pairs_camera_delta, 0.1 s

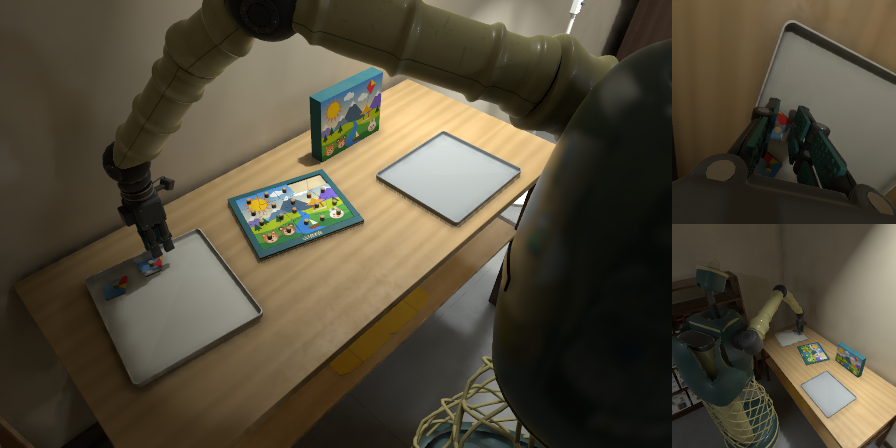R -404 44 1098, 1 72 69, 68 50 -54, 23. Base. Camera 859, 0 -72 -69

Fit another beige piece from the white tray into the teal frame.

position x=-8 y=+9 z=-3 rotation rx=+0.0 ry=+1.5 rz=+2.1 | base forward=+0 left=+0 turn_left=+0.0
